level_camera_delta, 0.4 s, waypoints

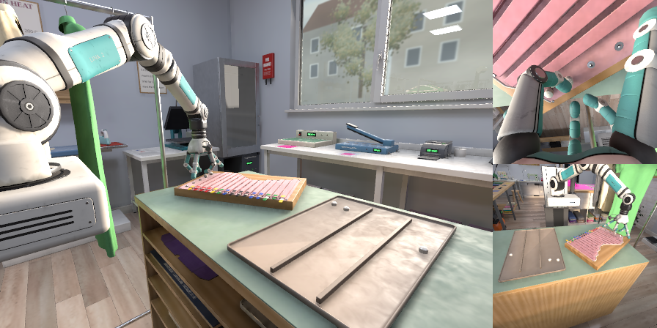R -196 248 1004, 1 100 -1, -93 1 38, 27, tips 0 -22 133, 112 -36 130, 13 17 133, -12 17 132, -112 -37 130. Base. Camera 299, 0 21 98, 100 2 0

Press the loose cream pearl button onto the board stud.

R498513500500500501501t500500500i499500500m500500500r500499500l498499498 B500500500
